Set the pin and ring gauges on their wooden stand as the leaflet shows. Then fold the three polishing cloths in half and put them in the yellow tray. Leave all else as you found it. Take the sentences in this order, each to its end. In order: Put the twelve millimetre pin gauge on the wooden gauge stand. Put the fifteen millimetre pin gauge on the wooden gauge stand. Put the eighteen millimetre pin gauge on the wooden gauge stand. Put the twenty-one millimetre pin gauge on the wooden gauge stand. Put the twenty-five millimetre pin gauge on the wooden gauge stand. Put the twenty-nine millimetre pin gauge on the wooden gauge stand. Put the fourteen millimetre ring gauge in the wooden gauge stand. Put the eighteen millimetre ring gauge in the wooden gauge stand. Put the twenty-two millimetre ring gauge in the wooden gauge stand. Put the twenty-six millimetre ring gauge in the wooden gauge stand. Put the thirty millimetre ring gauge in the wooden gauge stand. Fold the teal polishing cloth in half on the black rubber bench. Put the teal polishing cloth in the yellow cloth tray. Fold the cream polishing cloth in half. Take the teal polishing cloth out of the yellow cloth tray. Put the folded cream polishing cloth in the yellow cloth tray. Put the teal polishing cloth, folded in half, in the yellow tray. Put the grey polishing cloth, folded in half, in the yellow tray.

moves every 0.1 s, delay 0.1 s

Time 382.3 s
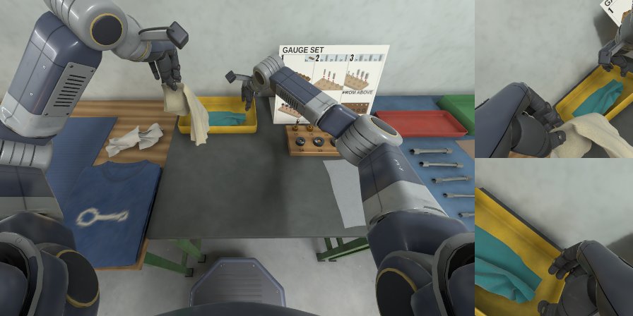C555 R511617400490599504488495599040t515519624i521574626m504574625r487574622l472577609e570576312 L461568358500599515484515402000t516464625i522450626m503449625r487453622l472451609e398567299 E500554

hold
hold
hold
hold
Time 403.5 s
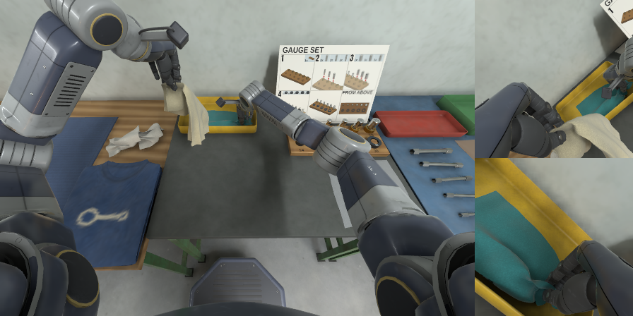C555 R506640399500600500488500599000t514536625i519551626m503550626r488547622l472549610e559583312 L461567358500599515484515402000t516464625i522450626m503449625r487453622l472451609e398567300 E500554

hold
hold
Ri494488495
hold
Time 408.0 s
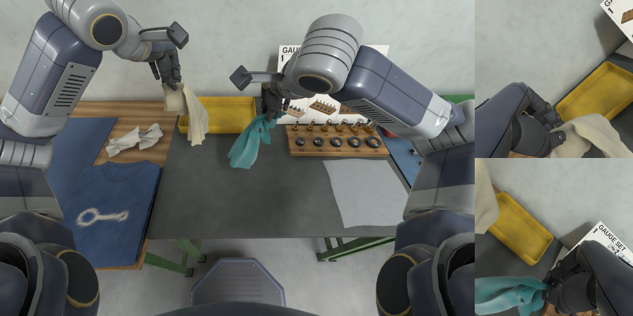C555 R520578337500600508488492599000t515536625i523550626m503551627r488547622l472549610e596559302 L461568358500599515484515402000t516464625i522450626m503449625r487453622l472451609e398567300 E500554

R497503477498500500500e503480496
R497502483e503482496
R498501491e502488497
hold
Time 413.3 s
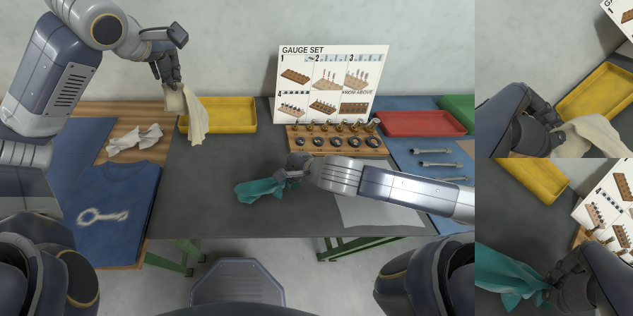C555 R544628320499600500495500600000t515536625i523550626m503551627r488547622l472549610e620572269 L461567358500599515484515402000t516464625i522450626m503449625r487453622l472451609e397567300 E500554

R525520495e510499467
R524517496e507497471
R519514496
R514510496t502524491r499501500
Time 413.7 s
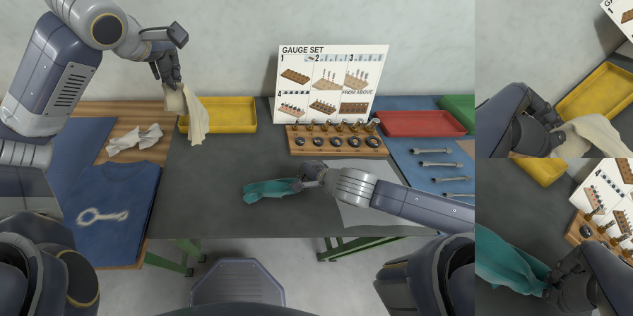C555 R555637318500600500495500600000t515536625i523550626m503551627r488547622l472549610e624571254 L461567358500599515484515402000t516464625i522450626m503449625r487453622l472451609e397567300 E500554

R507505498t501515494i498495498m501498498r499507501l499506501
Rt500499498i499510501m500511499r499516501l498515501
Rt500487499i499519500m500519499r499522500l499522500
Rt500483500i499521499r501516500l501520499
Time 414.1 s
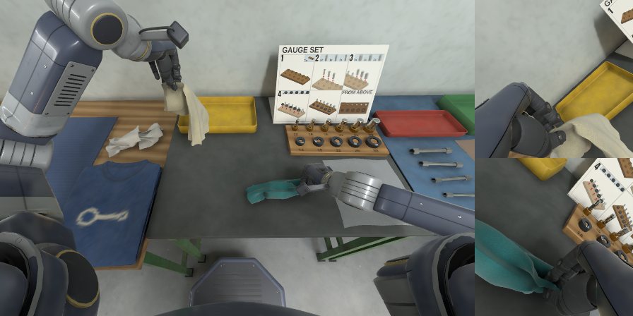C555 R557639317499600500495500600004t515537624i522555626m504557626r487557623l470559611e625570250 L461567358500599515484515402000t516464625i522450626m503449625r487453622l472451609e397567300 E500554

Rm500513499r501509499l502512499
Rt500494500i499506500m500505500r501505499l502505499
Rt500499500i500501500
hold
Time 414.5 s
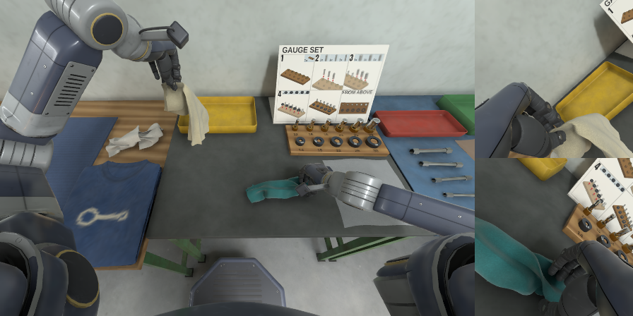C555 R557639317499600500495500600037t515521624i521573625m504572625r488571622l472575609e625570250 L461567358500599515484515402000t516464625i522450626m503449625r487453622l472451609e397567300 E500554

Rr500501500
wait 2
R500498499
R500491499
R500483499
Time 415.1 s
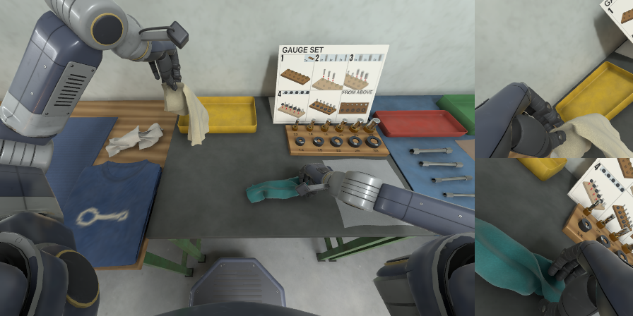C555 R557638317499600500495500600036t515521624i521572625m504572626r488573621l473575609e625570250 L461567358500599515484515402000t516464625i522450626m503449625r487453622l472451609e397567300 E500554

R499474499
R499468499
R500471499e501476502
R500478499e501480503
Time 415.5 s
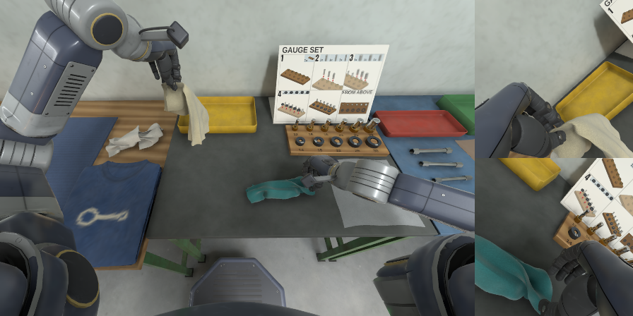C555 R557627317499600500495500600036t515521624i521572625m504572626r488573621l473575609e626563250 L461567358500599515484515402000t516464625i522450626m503449625r487453622l472451609e397567300 E500554

R500488499e499488502
hold
hold
hold
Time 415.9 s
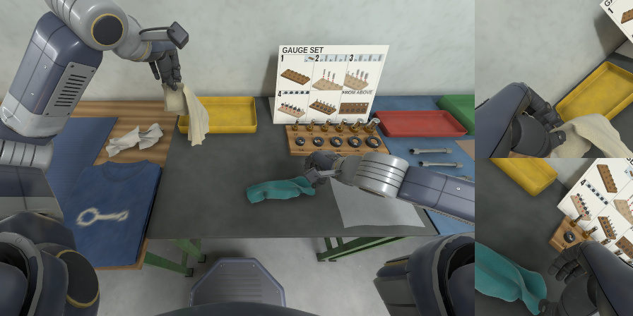C555 R557622317500600500495500600036t515521624i521572625m504572626r488573621l473575609e626557250 L461568358500599515484515402000t516464625i522450626m503449625r487453622l472451609e397567300 E500554

hold
R496497499501502502500t500496500i500504500m500504499r500504500l500504500 L500499498500499500500
R492494500501503504500t500493500i500507500m500507499r500507500l500507500 L501499498500497500500
R487490501502504506500 L503500498500496500500
R484489501503506508500 L504500498500495500500
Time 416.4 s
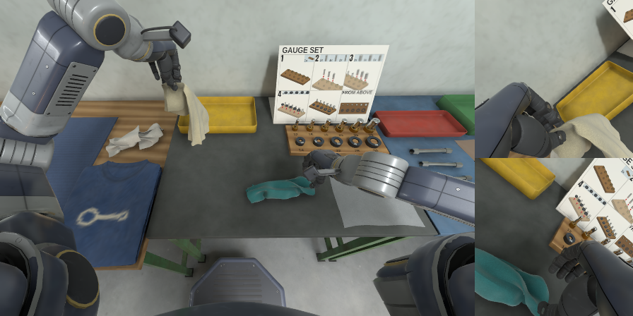C555 R555621318496600501498499600046t515517624i521577625m504577625r488578621l473580609e626558251 L461567358500599515487515402000t516464625i522450626m503449625r487453622l472451609e398566300 E500554

R482488501503507510500 L504499498500494500500
R480486501503507510500 L503499498501493500500
R480486501503507510500 L504499498500493500500
R480486501503507511500e496513512 L504500498500493500500e505491505
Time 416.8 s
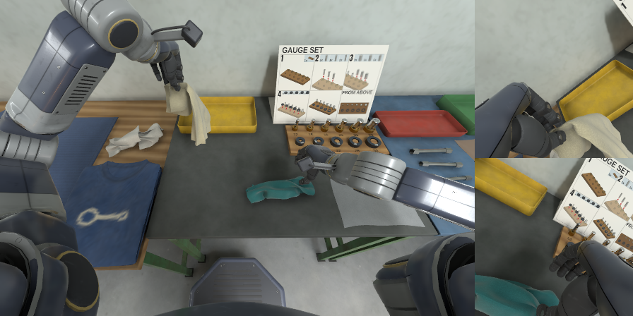C555 R546615319482598507509494599050t515514624i521579625m504579625r488579621l473582609e625565254 L463568357499599515496515401000t516464625i522450626m503449625r487453622l472451609e400565302 E500554

R480486502503507511500 L504500498500493500500e504490504
R479487502503507510500 L503499497500493500500e503488503
R479487501503507510500 L503499498500493500500e503486503
R479487502503507511500 L504499498500493500500
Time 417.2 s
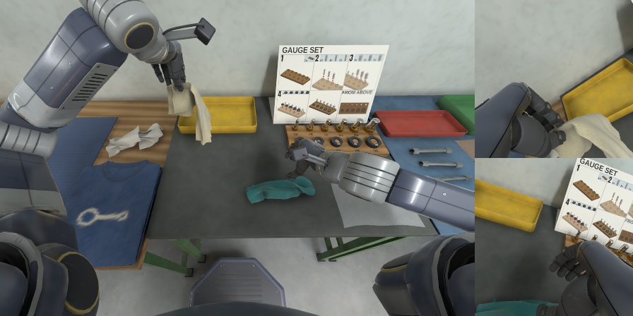C555 R537609320467593515521492597050t515514624i521579625m504579625r488579621l473582609e623571260 L464567357497599515507515401000t516464625i522450626m503449625r487453622l472451609e402560304 E500554

R479488504503507511500 L504499497500493500500e506487504
R478490506503507510500 L504500498500494500500e504485502
R476491508503507510500 L504500498500494500500e504485502
R475492510503507511500 L503499498500493500500e506486503
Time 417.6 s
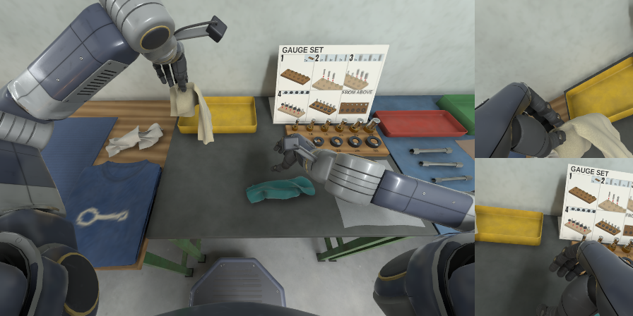C555 R527604323455586523532492594050t515514624i521579625m504579625r488579621l473582609e618578270 L466567356495599514517515403000t516464625i522450626m503449625r487453622l472451609e403554305 E500554

R474493510503507511500 L503499498500493500500
R475493510503507510500 L504500497500493500500e507488503
R475493511504507510500 L504499498500493500500e507484502
R474493511504507511500 L503499498500493500500e507486502
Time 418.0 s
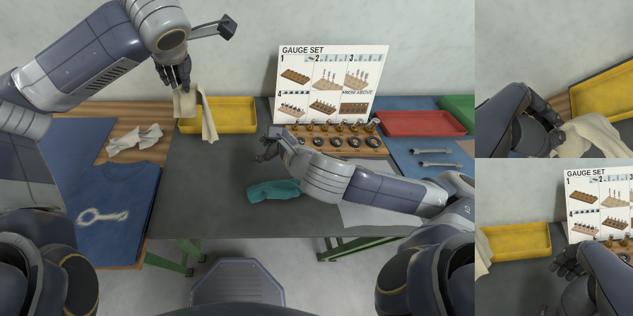C555 R516600329444577532544494590050t515514624i521579625m504579625r488579621l473582609e608586282 L468568356494599514527515405000t516464625i522450626m503449625r487453622l472451609e406549306 E500554

R474493511503507511500 L504499497500494500500
R475493511503507510500 L504499497500494500500e507489502
R476493511503506510500 L504499498500493500500e508487502
R478494509503506509500 L503499498500494500500e509488502
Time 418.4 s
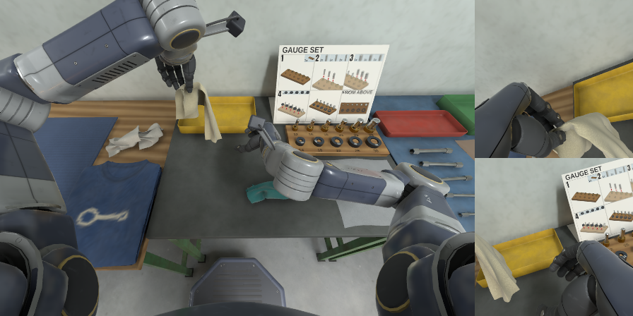C555 R504597335437565542553497584050t515514624i521579625m504579625r488579621l473582609e595592292 L470567355492599513537515408000t516464625i522450626m503449625r487453622l472451609e409543307 E500554

R483495507502505507500 L503499498500496500500e507490501
R487496504502503505500 L502500499500497500500e503491499
R493498502501502503500
hold
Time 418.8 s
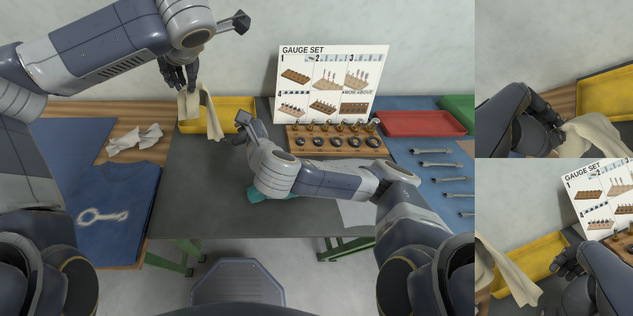C555 R497595338434558548559500581050t515514624i521579625m504579625r488579621l473582609e586595296 L471568355492599512543515411000t516464625i522450626m503449625r487453622l472451609e412538307 E500554

hold
L500499498
hold
hold
hold
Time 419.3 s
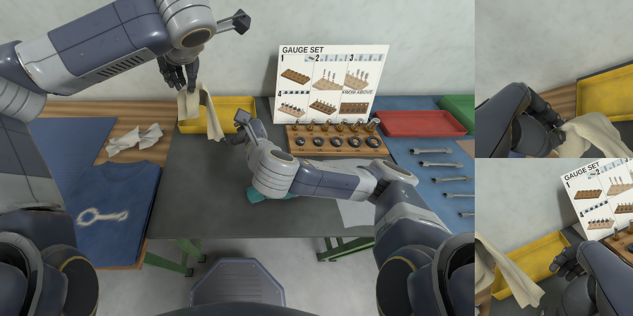C555 R497595339434557548559500581050t515514624i521579625m504579625r488579621l473582609e586595297 L471567355492599512543515411000t516464625i522450626m503449625r487453622l472451609e412538307 E500554

hold
hold
hold
hold
hold
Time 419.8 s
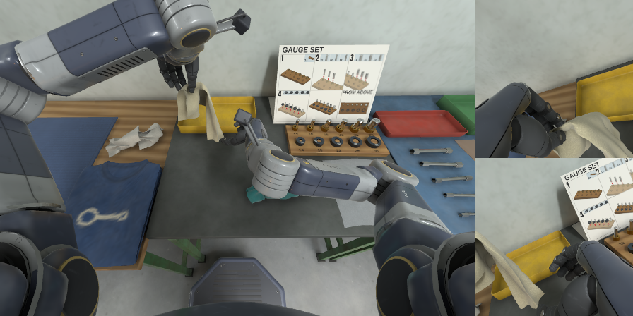C555 R497595339434557548559500581050t515514624i521579625m504579625r488579621l473582609e586595297 L471567355492599512543515411000t516464625i522450626m503449625r487453622l472451609e412538307 E500554

hold
hold
hold
R498501500t500503500r500499500l500498500
R495503503t500508499i500497500m501499500
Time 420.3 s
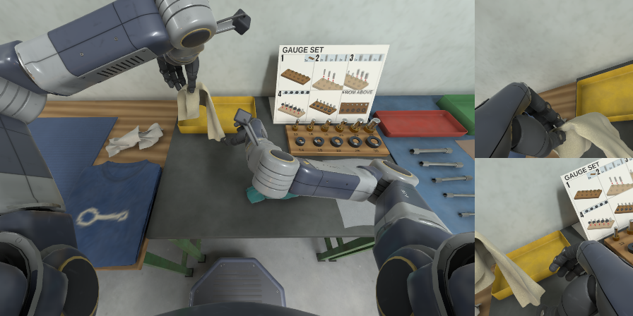C555 R497595339434557548559500581050t515514624i521579625m504579625r488579621l473582609e586595297 L471567355492599512543515411000t516464625i522450626m503449625r487453622l472451609e412538307 E500554

R492505505t500501500i500498500m500498500
R490507506t500506499i500497500r500499500e494499504
R489508507t500497500i499500500
R488509508i500501500
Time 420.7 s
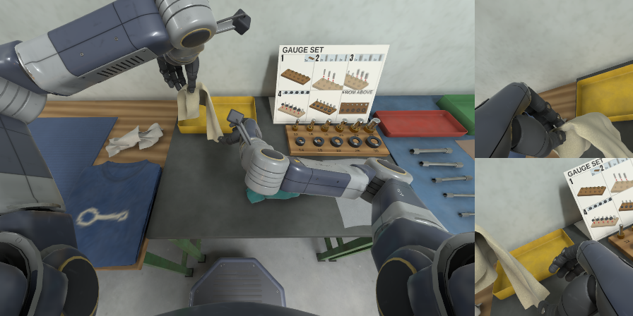C555 R493598342434557548559500581042t515520624i521577625m504577625r488578621l472580609e583596298 L471567355492599512543515411000t516464625i522450626m503449625r487453622l472451609e412538307 E500554

R488510508i500501500
R488509508
R488508507
R490507507
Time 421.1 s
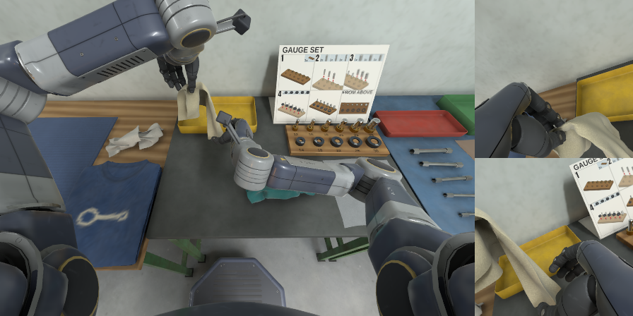C555 R488602346434558548559500581046t515517624i521577625m504577625r488578621l472580609e579597299 L471567355492599512543515411000t516464625i522450626m503449625r487453622l472451609e412538307 E500554

R492506505e495498503
R495504503
R497501501
hold
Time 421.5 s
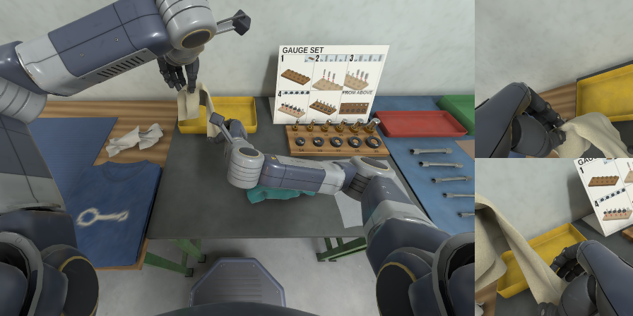C555 R485605348434558548559500581046t515517624i521577625m504577625r488578621l472580609e577597300 L471568355492599512543515411000t516464625i522450626m503449625r487453622l472451609e412538307 E500554

hold
Rt500504500i500496500m500497500r500496500l500496500
Ri500495500m500496500r500495500l500495500
Rt500504500m500496500r500495500l500495500
Rt500503500i500495500m500496500r500495500l500495500
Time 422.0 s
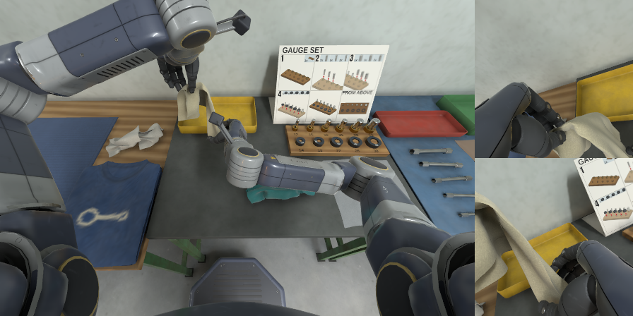C555 R485605348434557548559500581039t515520624i521574625m504574625r488574622l472576609e576597301 L471568355492599512543515411000t516464625i522450626m503449625r487453622l472451609e412538307 E500554

Rt500503500i500496500m500496500r500495500l500495500
Rt500503500i500496500m500496500r500495500l500495500
Rt500503500i500496500m500496500r500495500l500495500
Rt500503500i500496500m500496500r500495500l500495500
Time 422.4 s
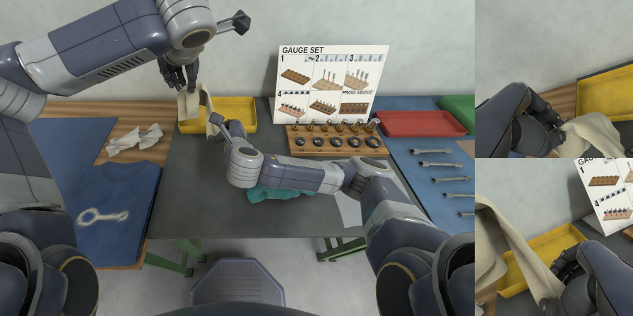C555 R485605348434557548559500581031t515523624i521569625m504569625r488568622l472570609e576597301 L471568355492599512543515411000t516464625i522450626m503449625r487453622l472451609e412538307 E500554

Rt500503500i500496500m500496500r500495500l500495500
Rt500504500i500496500m500496500r500495500l500495500
Ri500496500m500496500r500495500l500495500
Rt500504500i500495500m500496500r500495500l500495500
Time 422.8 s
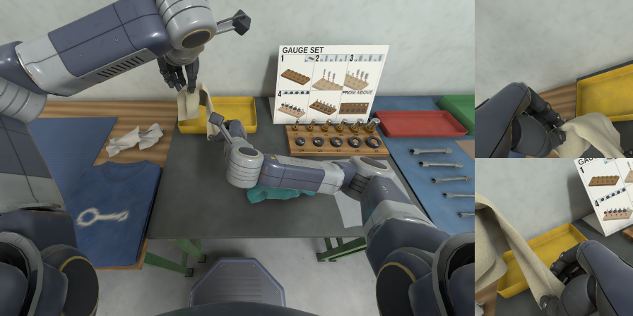C555 R485605348434557548559500581022t515527624i521564625m504564625r488562622l472563609e576597301 L471568355492599512543515411000t516464625i522450626m503449625r487453622l472451609e412538307 E500554

Rt500504500i500495500m500496500r500495500l500495500
Rt500504500i500495500m500496500r500495500l500495500
Rt500504500i500495500m500496500r500495500l501495500
Rt500504500i500495500m500496500r500495500l501495500
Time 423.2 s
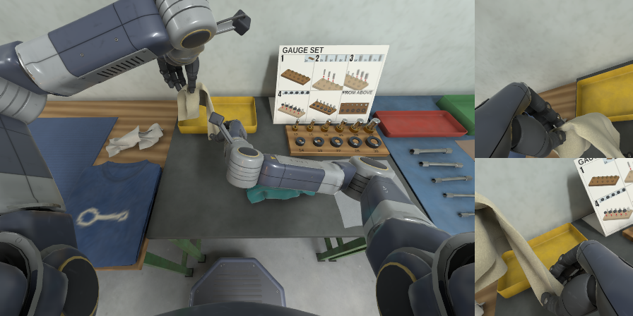C555 R485605348434557548559500581012t515531624i521558625m504559625r488555622l472557609e576597301 L471568355492599512543515411000t516464625i522450626m503449625r487453622l472451609e412538307 E500554

Rt500504500i500495500m500496500r500495500l500495500
Rt500504500i500495500m500496500r500495500l500495500
Rt499504500i500494499m500496500r500495500l500496500
Rt499504500i500494498m500495500
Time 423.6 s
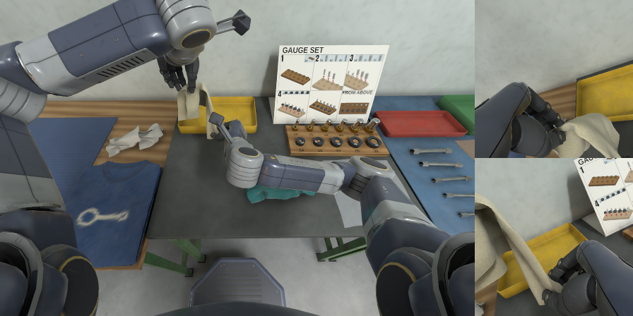C555 R485605348434557548559500581003t516536624i521552626m504554625r488549622l472551609e576597301 L471568355492599512543515411000t516464625i522450626m503449625r487453622l472451609e412538307 E500554

Rt500505500i500495499m500495500
Rt500507500m500495500
Rt500504499i499500500m500499500
Rt501513496i499494498m501497499
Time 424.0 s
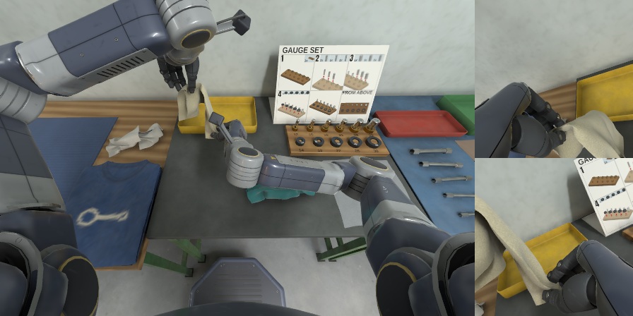C555 R485605348434557548559500581000t515536626i522550626m503550626r488547622l472549609e576597301 L471568355492599512543515411000t516464625i522450626m503449625r487453622l472451609e412538307 E500554

Rt502521492i499489495m501495497
Rt502524491i499486495m501493497
hold
hold
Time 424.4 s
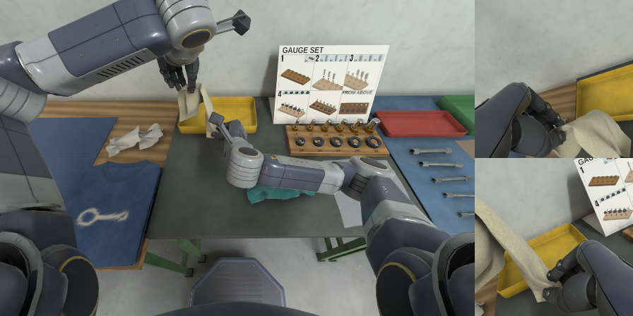C555 R485605348434557548559500581000t516539625i523551626m504549625r488547622l472549609e576597301 L471568355492599512543515411000t516464625i522450626m503449625r487453622l472451609e412538307 E500554

hold
hold
hold
hold
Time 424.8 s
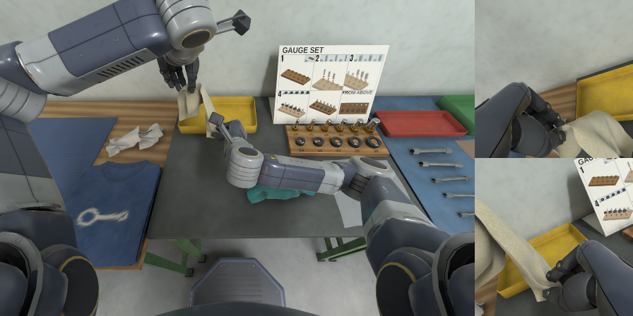C555 R485605348434557548559500581000t516539625i524551626m504549626r488547622l472549609e576597301 L471568355492599512543515411000t516464625i522450626m503449625r487453622l472451609e412538307 E500554

hold
hold
hold
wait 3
R502500500500498498500 L499501500500501500500
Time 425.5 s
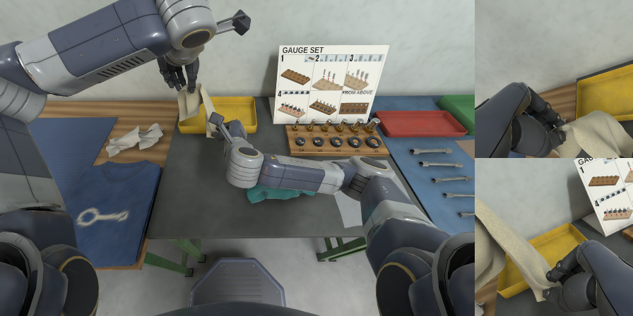C555 R485605348434557548559500581000t516539625i524551626m504549626r488547622l472549609e576597301 L471568355492599512543515411000t516464625i522450626m503449625r487453622l472451609e412538307 E500554

R505501501500497496500 L497503500500502500500e493497495
R507502503500496493500 L495506501500504500500e489495492
R508502503499494492500 L494507502500506499500e487499491
R510501504499493491500 L493509502500507499500e486505492
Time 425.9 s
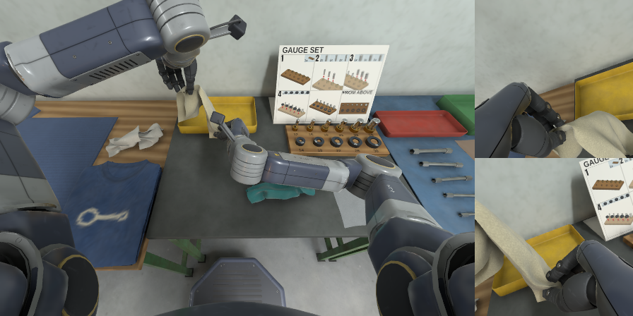C555 R487606349436563545555496584000t516539625i524551626m504549626r488547622l472549609e579595301 L469570356492599512538514409000t516464625i522450626m503449625r487453622l472451609e409537305 E500554

R510501504499492490500 L493511502500507499500
R510501505499492489500 L493511502500507499500
R510501505499492489500 L493511502500507499500
R509500504499493489500e509481504 L494512502500508499500
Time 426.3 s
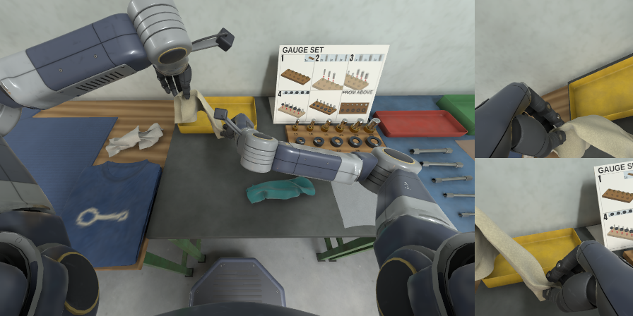C555 R491607351442573536543490590000t516539625i524551626m504549626r488547622l472549609e585589301 L466574357495599513529514405000t516464625i522450626m503449625r487453622l472451609e403540302 E500554

R509500504499493489500 L494513502500508500500
R509499505498492490500 L494513501500507500500
R508499505498492490500 L494513501500507499500
R508498505499493489500 L495514502500507499500e490521494
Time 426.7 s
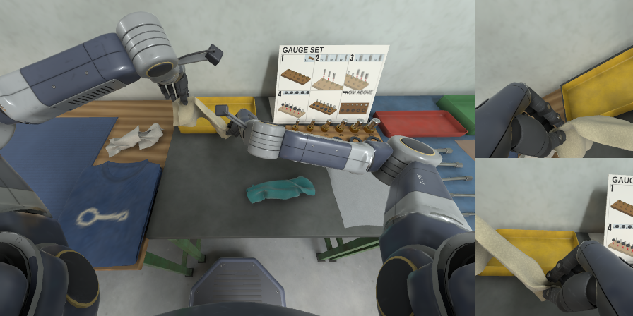C555 R496607354451583528531487594000t516539625i524551626m504549626r488547622l472549609e589582302 L463580359497599513518513402000t516464625i522450626m503449625r487453622l472451609e397546299 E500554

R507498505499492489500 L495514502500507499500e490519493
R507498505499492490500 L495515502500507499500
R507497505499492490500 L496515501500507499500
R507497505499493489500e501481504 L496515501500507499500
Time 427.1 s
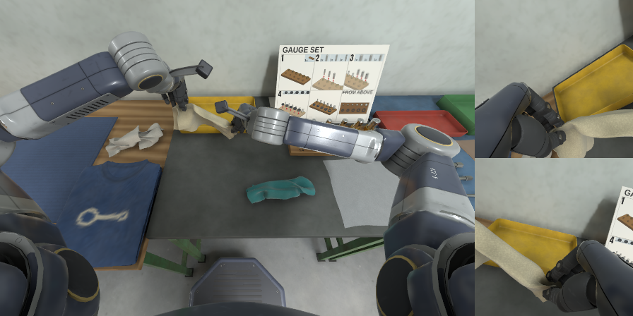C555 R499607356462590521517485597000t516539625i524551626m504549626r488547622l472549609e591574303 L461587360500599512507512401000t516464625i522450626m503449625r487453622l472451609e393553295 E500554

R506497505499493489500e500481504 L496515501499507500500
R504497505499492490500e497483504 L497516501499508500500
R504497505499492490500t501522491e499484503 L498516502500507499500
R505497505499492489500i496486494 L498517502500507499500
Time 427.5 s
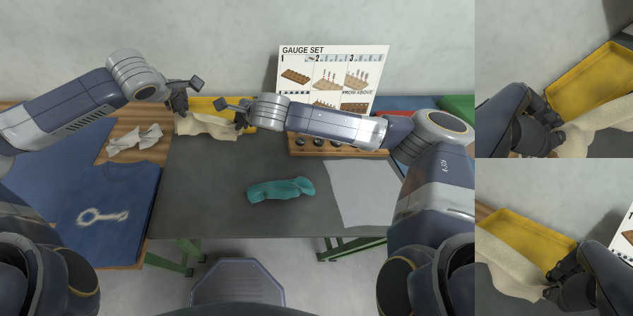C555 R502607358475596515503485599000t516539625i524551626m504549626r488547622l472549609e591566305 L460595361502599511495511401000t516464625i522450626m503449625r487453622l472451609e389559292 E500554

R504496505499493489500 L499516501500507499500
R503496504499493490500 L499515501500507499500
R502496504499494492500t502522491 L500514501500506499500
R502497503500495493500 L500511501500505499500
